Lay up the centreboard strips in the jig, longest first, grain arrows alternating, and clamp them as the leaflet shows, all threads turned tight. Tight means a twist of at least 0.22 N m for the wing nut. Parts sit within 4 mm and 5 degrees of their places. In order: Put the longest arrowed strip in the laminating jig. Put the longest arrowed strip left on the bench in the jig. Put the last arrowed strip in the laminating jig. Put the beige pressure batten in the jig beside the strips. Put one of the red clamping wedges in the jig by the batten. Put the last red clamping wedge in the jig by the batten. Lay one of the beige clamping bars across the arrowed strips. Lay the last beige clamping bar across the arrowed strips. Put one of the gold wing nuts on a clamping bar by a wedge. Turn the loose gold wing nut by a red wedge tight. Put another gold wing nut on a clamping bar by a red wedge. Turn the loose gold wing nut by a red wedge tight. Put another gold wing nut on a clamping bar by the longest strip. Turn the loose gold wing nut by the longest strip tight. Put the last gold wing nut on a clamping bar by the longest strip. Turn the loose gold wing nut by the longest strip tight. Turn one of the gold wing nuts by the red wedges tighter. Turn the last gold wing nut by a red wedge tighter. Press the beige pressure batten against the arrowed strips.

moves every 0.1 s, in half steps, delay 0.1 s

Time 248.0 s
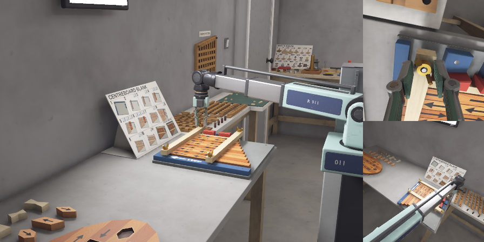C515 R520623714500600500598500479028e538568697

hold
R500500500500500500480
hold
hold
hold
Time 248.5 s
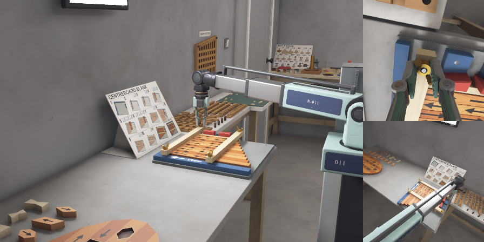C515 R520623714500600500598500479017e539568697

hold
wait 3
R500500500500522500500
R500500500500544500500
R500500500500562500500
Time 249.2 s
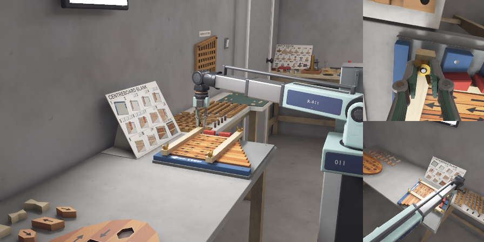C515 R520623714500600500595500470017e539568697

R500500500500566500500
R500500500500568500500
R500500500500568500500
R500500500500568500500
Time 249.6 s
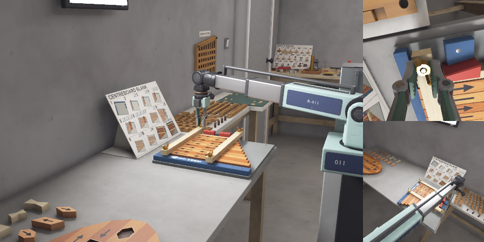C515 R520623714500600500573500432017e538568697

R500500500500570500500
R500500500500570500500
R500500500500570500500
R500500500500568500500
